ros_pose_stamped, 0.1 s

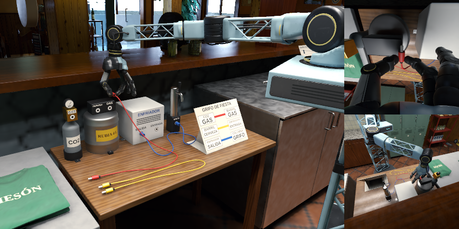R 950 44 294, 1 9 -100, -36 -93 -8, 12, tips 0 -19 176, 30 95 176, 0 16 177, -30 95 176. Base. Camera -38 1040 716, 51 -78 -36, -83 -55 3
pose: {position: {x: 0.9504, y: 0.0440, z: 0.2942}, orientation: {x: -0.982, y: 0.182, z: 0.002, w: 0.044}}
gripper: {position: 0.0118}
thumb: {thumb_x: 0.0000, thumb_y: -0.0188, thumb_z: 0.1755}
index: {index_x: 0.0303, index_y: 0.0948, index_z: 0.1765}
middle: {middle_x: 0.0000, middle_y: 0.0163, middle_z: 0.1773}
ring: {ring_x: -0.0303, ring_y: 0.0949, ring_z: 0.1762}
base: {forward: 0.0000, left: 0.0000, turn_left: 0.000}

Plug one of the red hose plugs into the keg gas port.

pose: {position: {x: 0.9597, y: 0.0406, z: 0.2788}, orientation: {x: -0.982, y: 0.183, z: -0.007, w: 0.040}}
gripper: {position: 0.0000}
thumb: {thumb_x: 0.0000, thumb_y: -0.0114, thumb_z: 0.1726}
index: {index_x: 0.0303, index_y: 0.0947, index_z: 0.1766}
middle: {middle_x: 0.0000, middle_y: 0.0068, middle_z: 0.1735}
ring: {ring_x: -0.0303, ring_y: 0.0948, ring_z: 0.1763}
